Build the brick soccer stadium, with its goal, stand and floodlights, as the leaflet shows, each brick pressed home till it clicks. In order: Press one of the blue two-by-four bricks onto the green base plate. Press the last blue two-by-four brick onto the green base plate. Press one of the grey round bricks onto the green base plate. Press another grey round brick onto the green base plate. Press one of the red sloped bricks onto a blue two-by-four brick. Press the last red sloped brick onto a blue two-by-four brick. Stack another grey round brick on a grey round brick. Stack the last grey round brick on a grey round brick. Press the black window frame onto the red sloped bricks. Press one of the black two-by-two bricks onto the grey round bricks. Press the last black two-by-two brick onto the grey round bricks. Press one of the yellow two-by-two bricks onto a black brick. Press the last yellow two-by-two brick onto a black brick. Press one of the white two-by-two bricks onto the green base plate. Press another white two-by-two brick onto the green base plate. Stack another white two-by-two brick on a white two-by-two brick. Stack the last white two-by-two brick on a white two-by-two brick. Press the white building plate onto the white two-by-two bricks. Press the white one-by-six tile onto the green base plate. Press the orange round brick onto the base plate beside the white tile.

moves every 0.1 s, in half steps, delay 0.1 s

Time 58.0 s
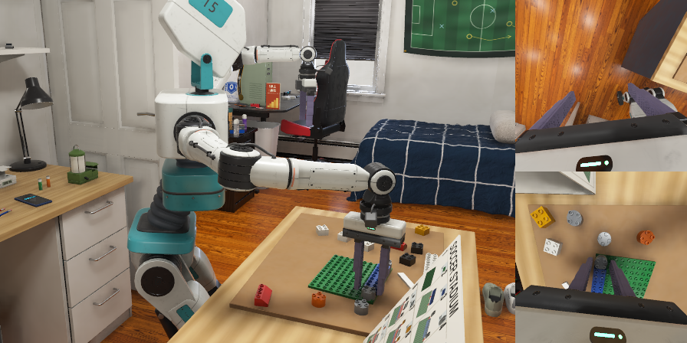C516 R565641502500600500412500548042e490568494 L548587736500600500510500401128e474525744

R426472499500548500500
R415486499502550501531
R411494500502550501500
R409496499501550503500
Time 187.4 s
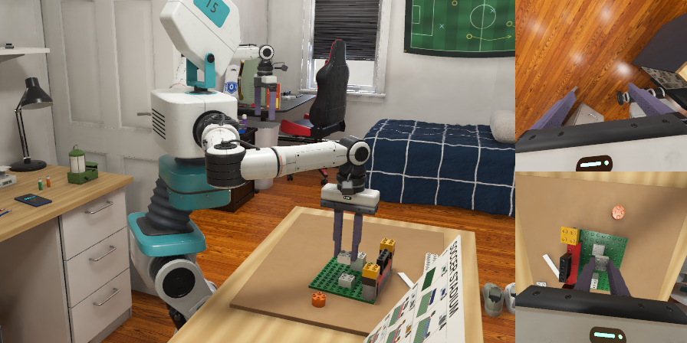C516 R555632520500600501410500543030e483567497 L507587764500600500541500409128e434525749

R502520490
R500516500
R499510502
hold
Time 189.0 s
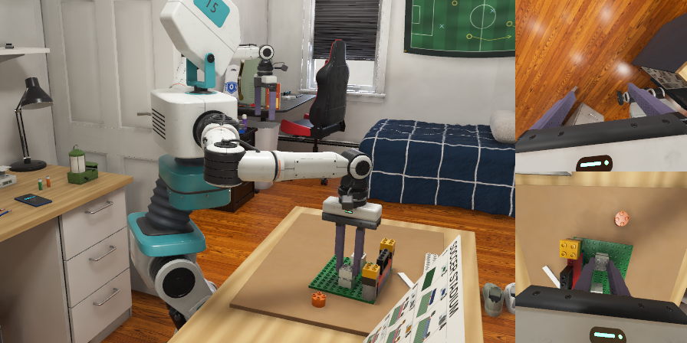C516 R555638517500600500411500546030e483566497 L507587764500600500541500409128e434525748

R500508500
R500512500
R500514500
R500516500
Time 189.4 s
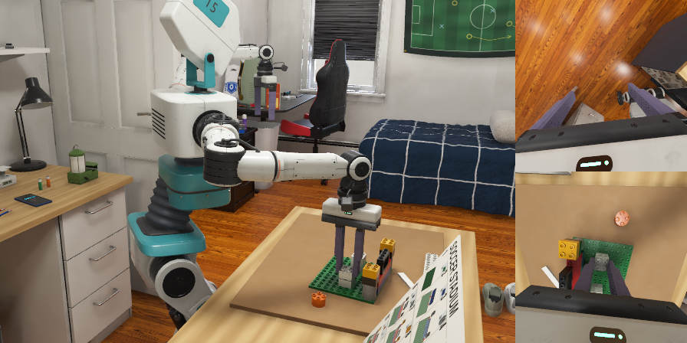C516 R555639517501600500411501546030e483566497 L507587764500600500541500409128e434525748

R500516500
R500520500
R500524500
hold
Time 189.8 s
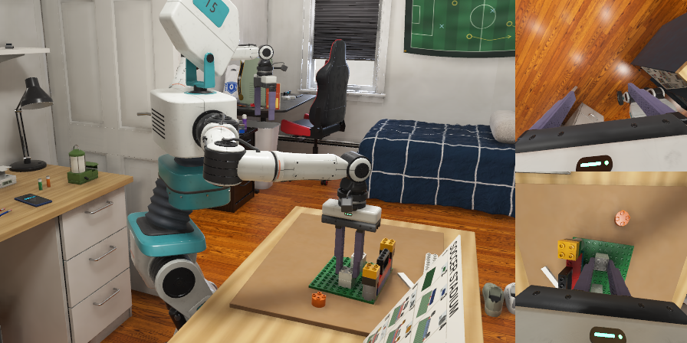C516 R555640517501600500411501546030e483566497 L507587765500600500541500409128e434525749

hold
hold
R500512500e501508498
R500502500501500503512
R500500500
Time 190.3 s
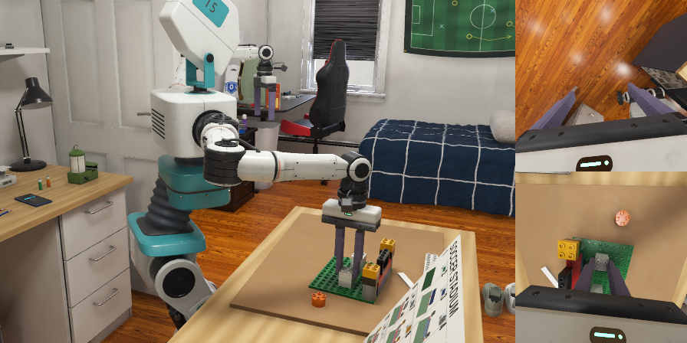C516 R555640517500600500411501546030e483567497 L507588765500600500541500409128e434525749

R500498500500500500500
hold
R500500500
hold
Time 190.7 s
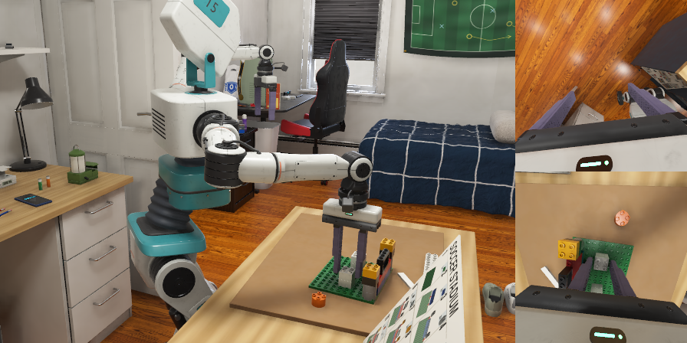C516 R555639517500600500411500546042e483567497 L507587764500600500541500409128e434525749

hold
hold
R500470500
R502438501500500500505
R514424507500498500500
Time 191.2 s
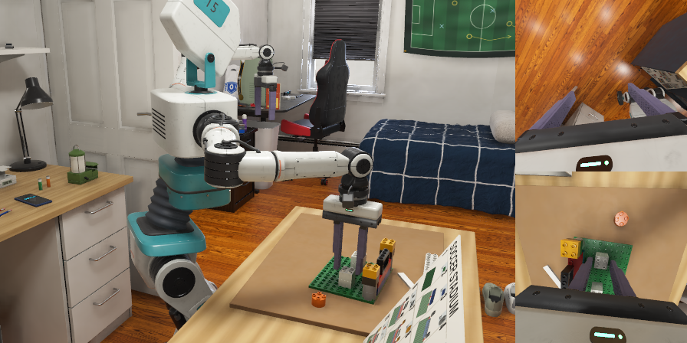C516 R556635517500600500411500546042e483567497 L507587764500600500541500409128e434525749

R534426517500498500511
R568448531500496500500
R594472545499496502516
R607492551499496502500
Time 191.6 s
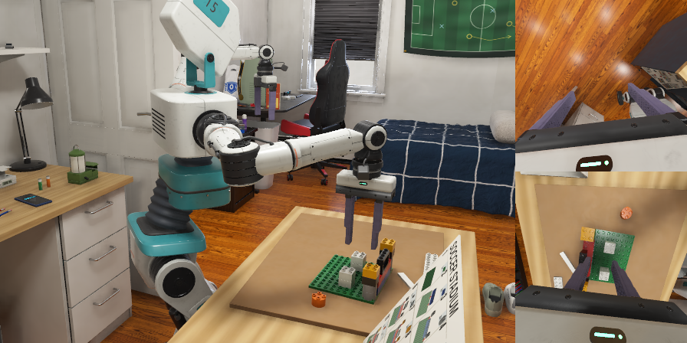C516 R566622521500600500410500544058e492566498 L507587764500600500541500409128e434525749

R609504552500496500500
R609508550499494497500
R611508551
R611508551499496497500e596496575 Le500500500
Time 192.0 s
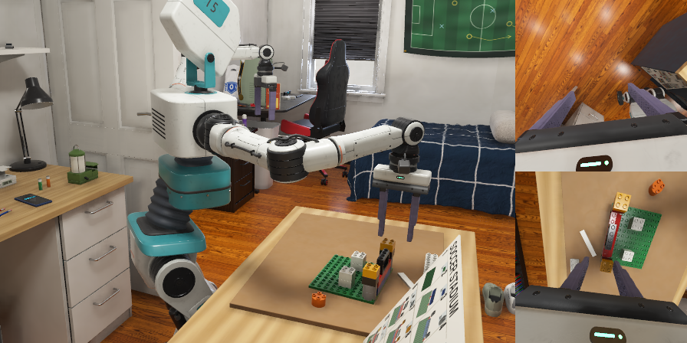C516 R590622533499600501409499541058e517567508 L507587764500600500541500409128e434525749

R608512550499496497500e591490584
R595522543499496497500
R579540535499496497500
R554554522499496497500
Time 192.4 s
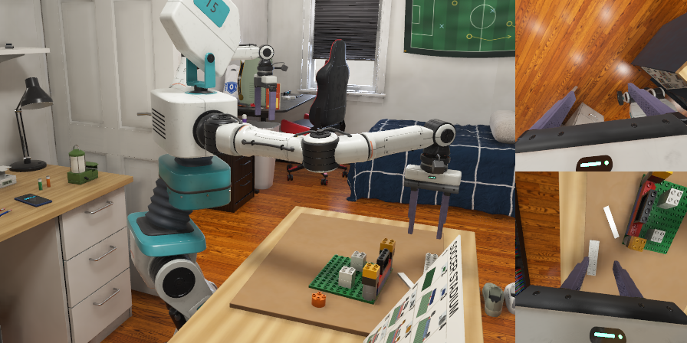C516 R611626543498600501408498539058e537566526 L507587764500600500541500409128e434525748

R529560508
R513562500
R504558499
R501538498499500497500
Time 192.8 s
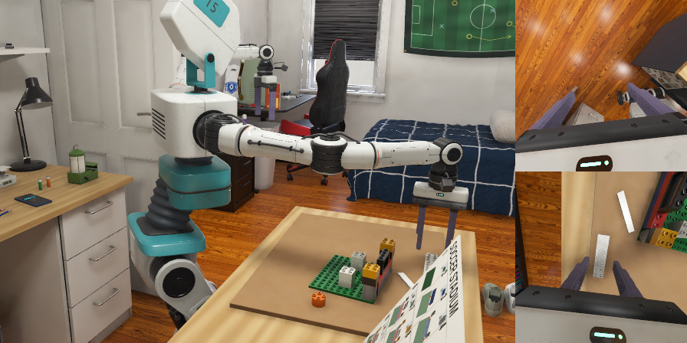C516 R616638545499600500407499537058e543570535 L507587764500600500541500409128e434525749

R501516498
R501504498
hold
hold
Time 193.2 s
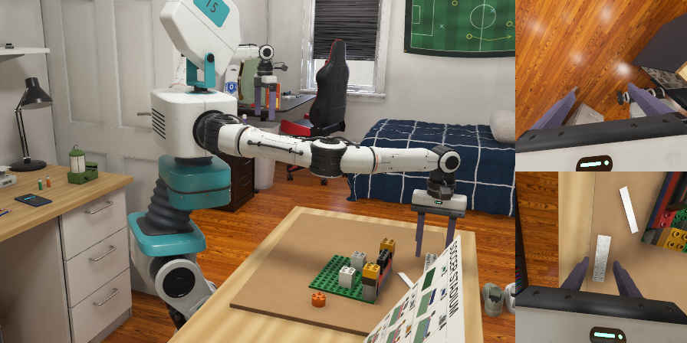C516 R617642545500600500407500537058e543572534 L507587764500600500541500409128e434525748

hold
R500510500500498500500
R500522500500498500490
R500526500
R500520500
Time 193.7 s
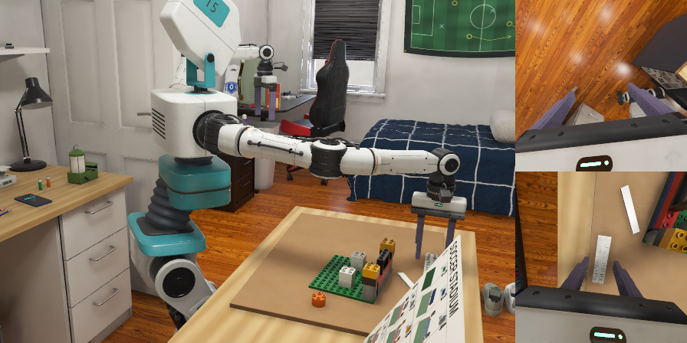C516 R617644545500600500407500536058e542573535 L507587764500600500541500409128e434525749

R500512500
R500508500
hold
hold
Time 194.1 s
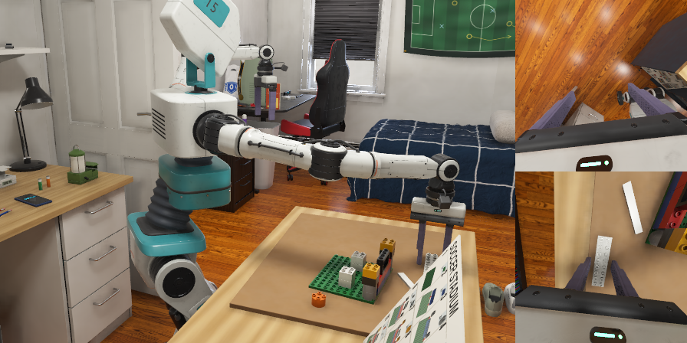C516 R617648545500600500407500537048e543574535 L507587764500600500541500409128e434525748

R500500500500500500460
R500500500500500500460
R500500500500500500469
hold
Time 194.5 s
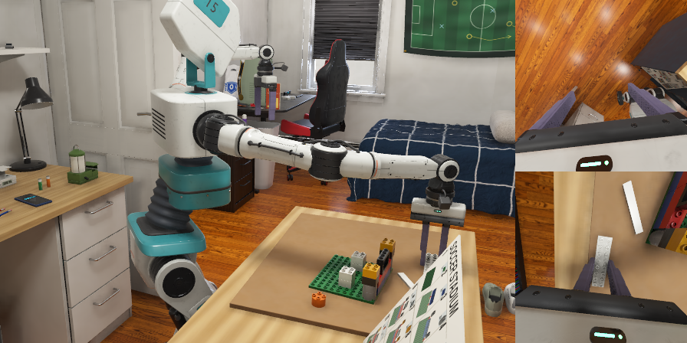C516 R617648545500600500407500537031e543574535 L507587764500600500541500409128e434525748

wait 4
R500474500
R500444500
R492426497
R481422495500502500500
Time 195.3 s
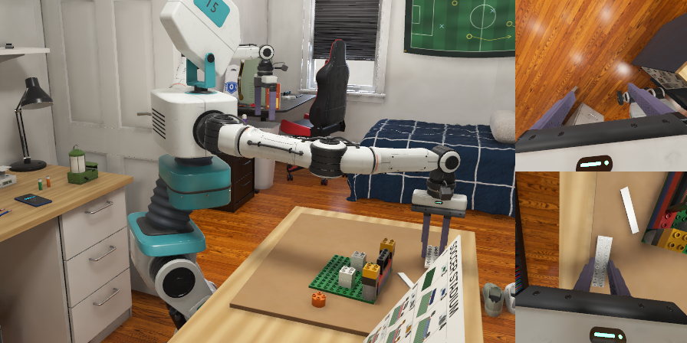C516 R617640545500600500407500537031e542572534 L507587764500600500541500409128e434525749

R456426486500504500500
R432434477499506502500
R413452471501506503500
R401472468
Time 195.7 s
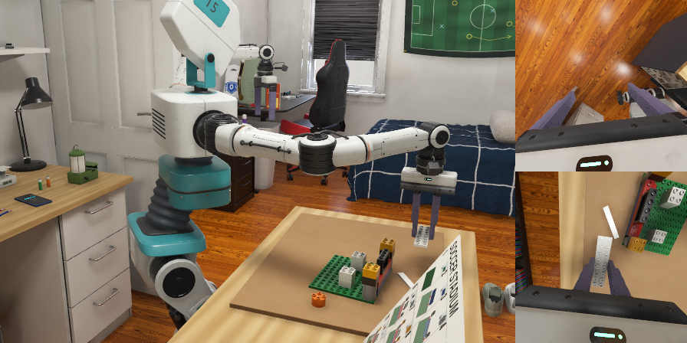C516 R608626542501600499408501539031e535567524 L507587764500600500541500409128e434525749

R395484466501504503500
R393486466501506503500
R393486466
R397490467501504503500
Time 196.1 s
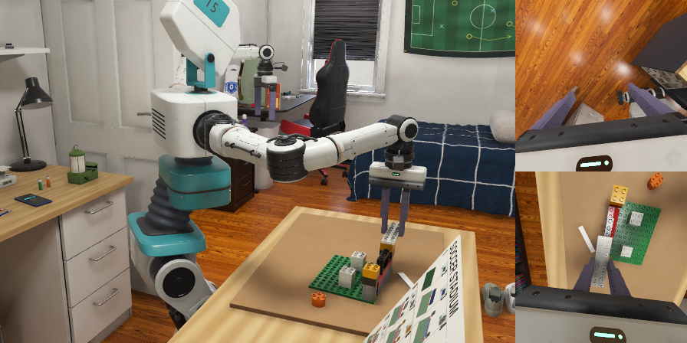C516 R583620534501600499410501543031e517567508 L507587764500600500541500409128e434525748

R406498470501504503500
R418510475501504503500e423504472
R441528481501504503500e443506481
R464542489e462504488
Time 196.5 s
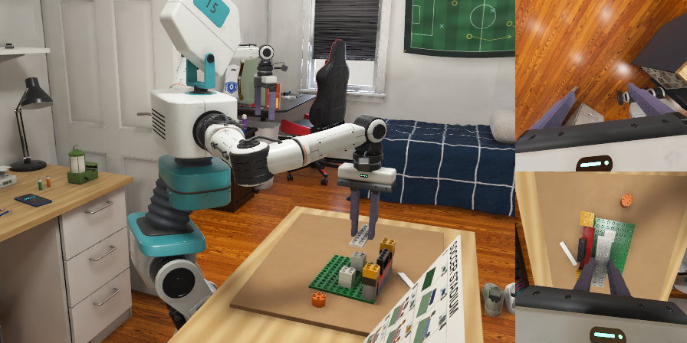C516 R564621528501600500411501545031e497566499 L507588764500600500541500409128e434525748

R483552494501502503500
R494554498
R500538500
R500516500
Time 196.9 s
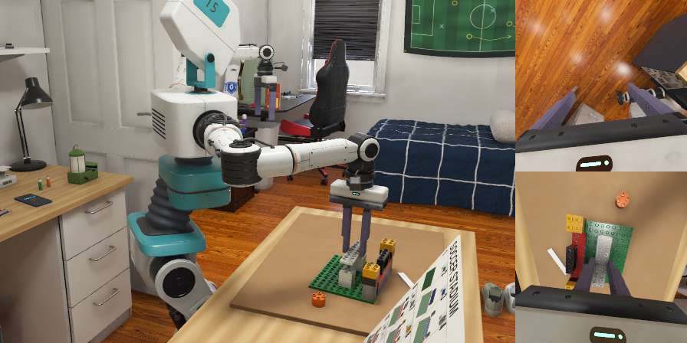C516 R561631527500600500411500546031e492567498 L507587764500600500541500409128e434525748

R500504500
hold
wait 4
R500506500
R500510500
